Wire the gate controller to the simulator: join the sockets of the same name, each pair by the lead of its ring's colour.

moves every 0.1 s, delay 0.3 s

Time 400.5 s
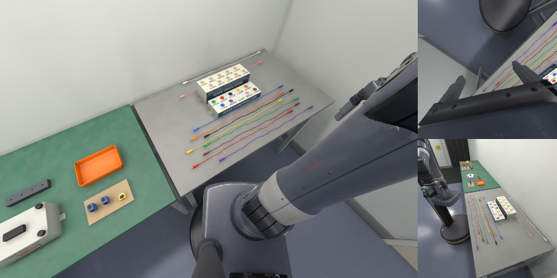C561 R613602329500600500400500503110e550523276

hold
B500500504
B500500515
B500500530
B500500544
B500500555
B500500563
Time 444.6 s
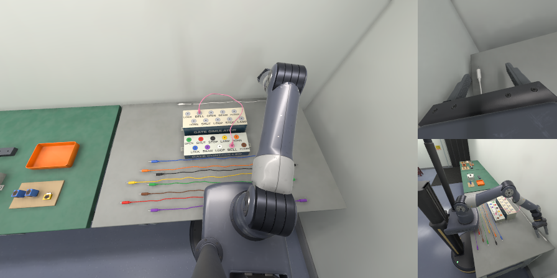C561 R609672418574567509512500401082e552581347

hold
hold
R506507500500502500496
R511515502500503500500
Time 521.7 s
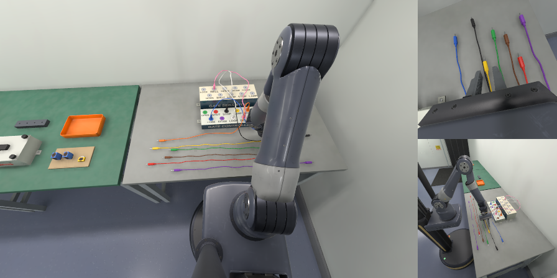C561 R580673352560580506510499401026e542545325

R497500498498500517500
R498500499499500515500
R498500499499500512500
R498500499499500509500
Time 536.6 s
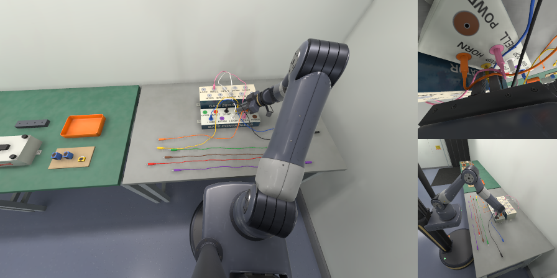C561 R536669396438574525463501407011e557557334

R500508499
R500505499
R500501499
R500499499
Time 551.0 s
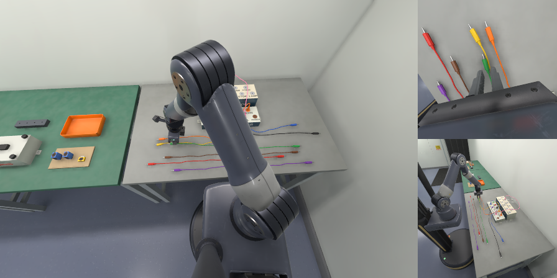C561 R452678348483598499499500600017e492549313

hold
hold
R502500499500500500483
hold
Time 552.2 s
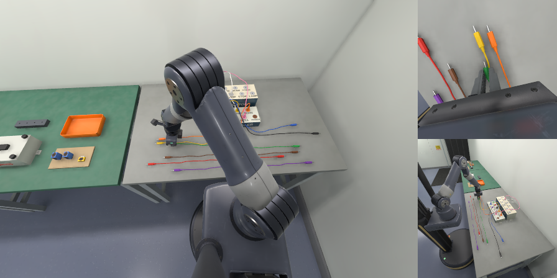C561 R449683348483598499499500600011e489553315

hold
hold
R491494499
R481490499
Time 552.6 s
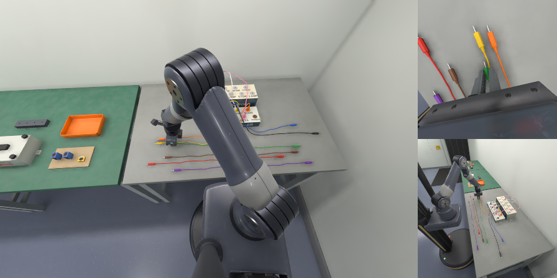C561 R449683348483598499499500600011e489553315

R469491499
R460494499
R456496499
R457498499
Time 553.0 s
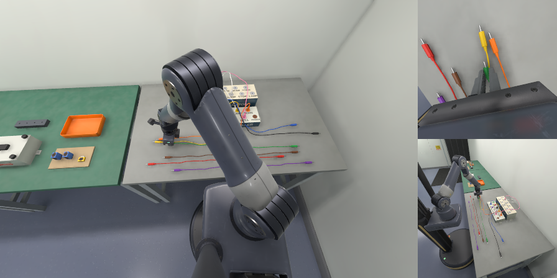C561 R443681348483598499500500600011e486553313

R462501499
R468502499
R479506500
R490509500501500500510
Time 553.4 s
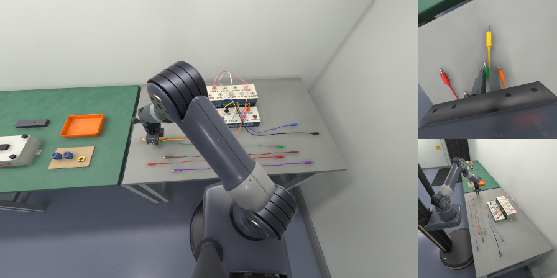C561 R424680348483599499499501600011e477560311

R498506499
hold
hold
hold
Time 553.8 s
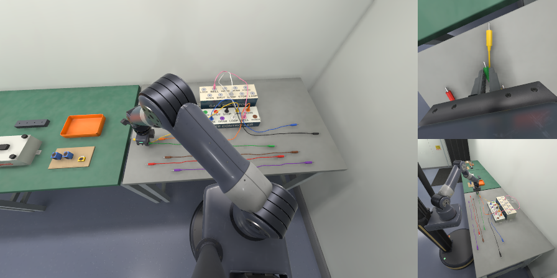C561 R416683348483599500499500600017e474565311

hold
hold
hold
R501499500
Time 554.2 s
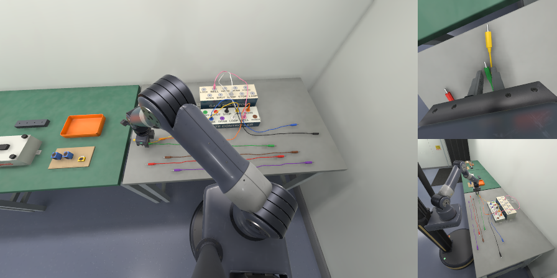C561 R416683348483599500499500600021e474565311

hold
R501499500
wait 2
R501497500
R501494499500500501500
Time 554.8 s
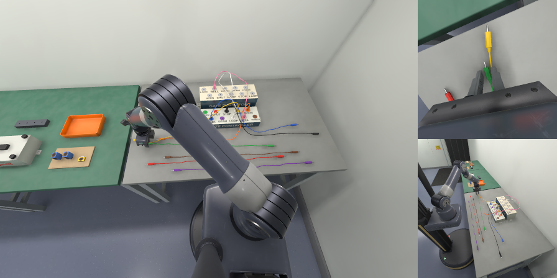C561 R416683348483599500499500600021e474565311

R502486499500500504500
R503480500500499508500
R505484500499499514500
R506492500499500518503
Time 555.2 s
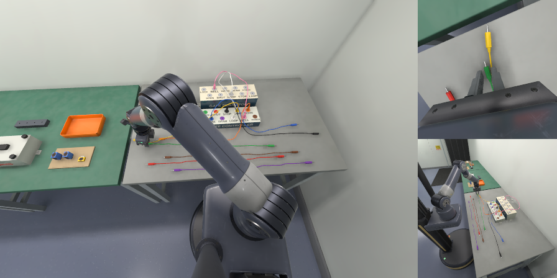C561 R417680348481598500499500600021e475562310

R507495501500500517500
R506496501500500516500
R506496501500500516500
R506495501500500516500
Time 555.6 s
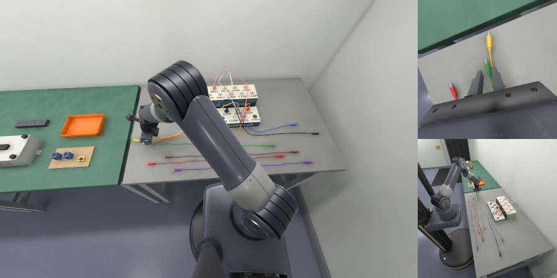C561 R419676348459591499499500600024e482556312

R505495500500500515500
R505495501500500514500
R505495501500500513503
R504496501500500511500
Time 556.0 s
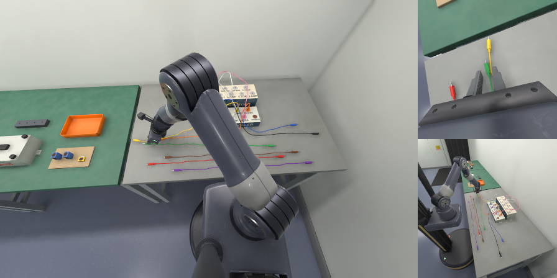C561 R421674349439579499499500600024e487555316

R503497500500500508500
R502497500501499504500
R502498500501500502500
R501499499500500502500
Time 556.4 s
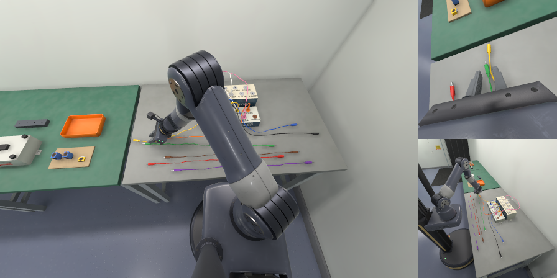C561 R423673349428569499500500600027e489556319

hold
hold
hold
hold
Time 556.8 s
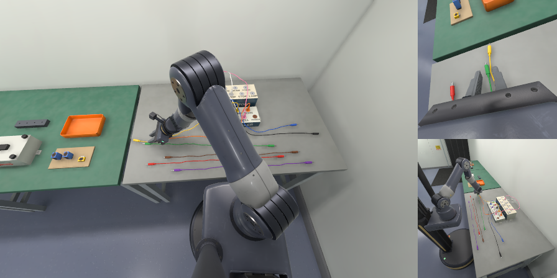C561 R423673349425567499499500600027e490557320

R501499499500501500500
hold
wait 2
R495507498500501500491
R488514497
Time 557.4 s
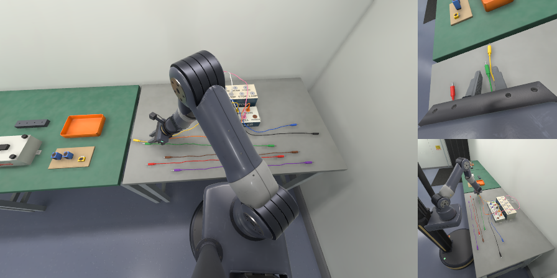C561 R423673349426567500500500600027e490557320

R487518497
R489517497
R493515499
R497511499
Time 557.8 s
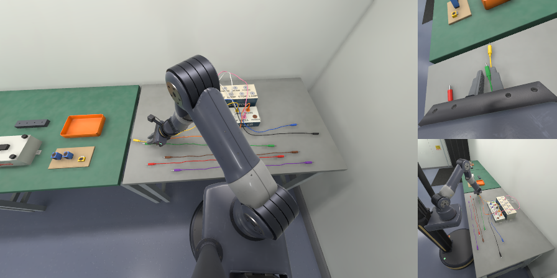C561 R419677348426567500501500600018e487560320

R500505499
R501503499500501499483
hold
hold
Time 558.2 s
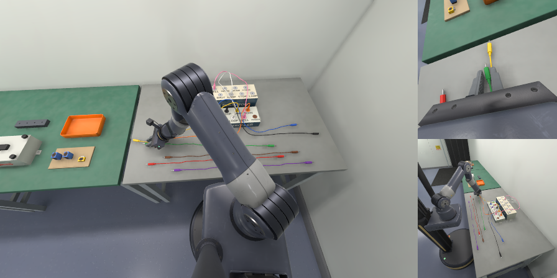C561 R416682348425566501501500600018e483565322

hold
R501503497
hold
R501503497499499500500
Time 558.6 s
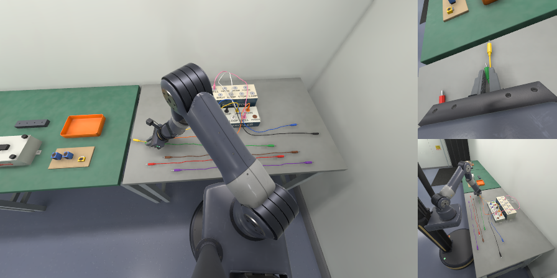C561 R416682349426567502502499600011e483565322

hold
hold
hold
hold
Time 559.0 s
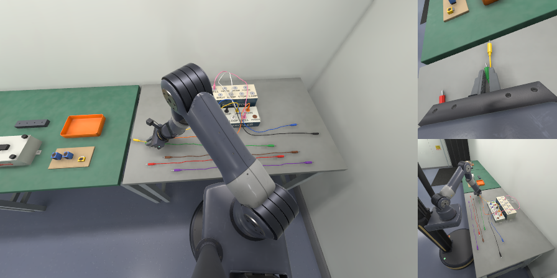C561 R416682349425566501501500600011e483565322

hold
R501494499
R501486502
R501483507
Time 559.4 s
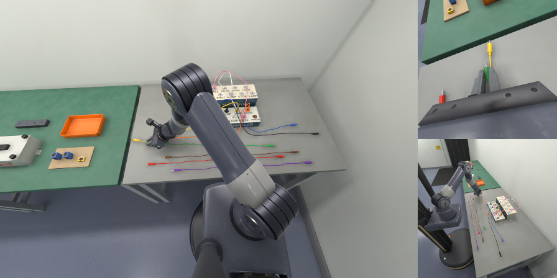C561 R416682349425566501501500600011e483565322

R501486510
R501491508
R501494505
R501496503
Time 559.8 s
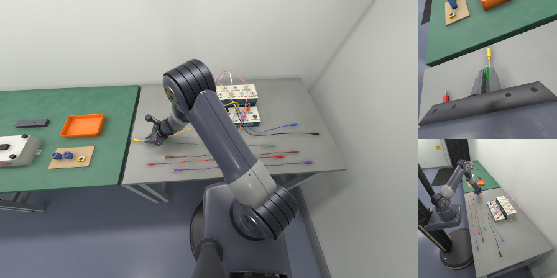C561 R417677351426567501501500600011e486562321

hold
hold
hold
R508490500500500496500
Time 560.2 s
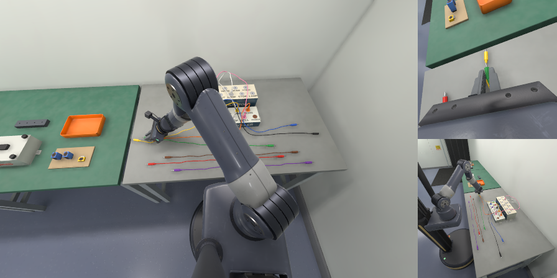C561 R417675353426567501501500600011e486561321

R517481501500500492500
R527481502500500487500
R535486503500500483500
R538487505500501481500
R539487507500501480500
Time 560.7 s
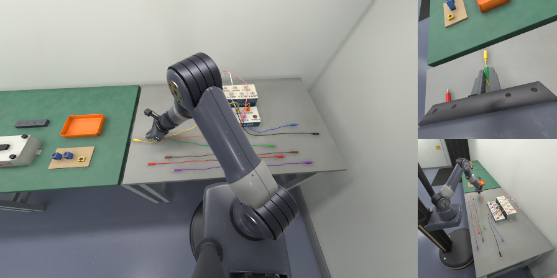C561 R420671353430571501501500600011e489556319

R537487508499500480500
R537486508499500481500
R538486509500501480500
R537486510500501480500
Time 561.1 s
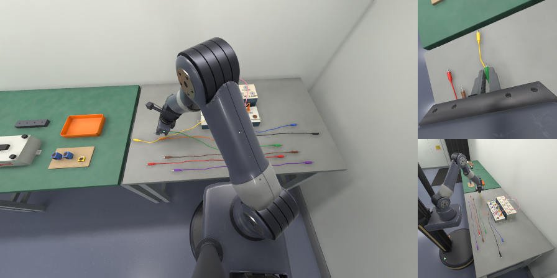C561 R437665356454589501502500600011e497545313

R536486510499500481500
R536485511499500481500
R536484512500501480500
R534484512500501480500
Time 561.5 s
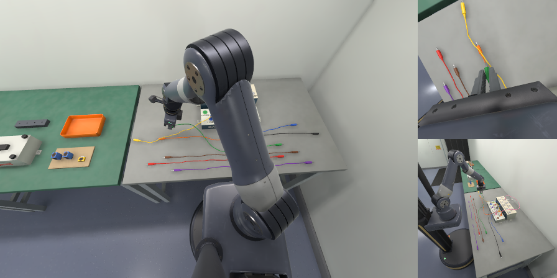C561 R453659361481598500502500600011e501542311

R533484513499500480500
R533484515499500480500
R532484517499500481500
R529483519499500481500
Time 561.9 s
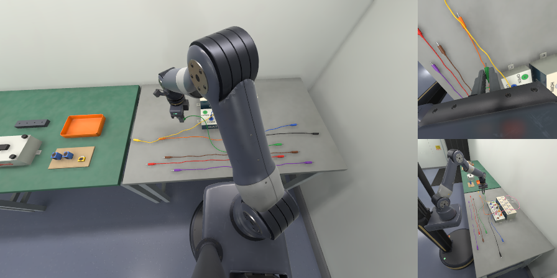C561 R468652366510600500503500600011e501542311

R527482523499500480500
R524482528500500481500
R520483533500500481500
R517487535499501482500
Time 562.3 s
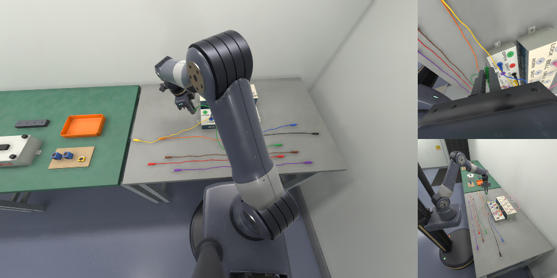C561 R481644375538592499503500600011e499547316

R512506528499501486500
R508526518500500491500
R504538508
R502541502501499499500
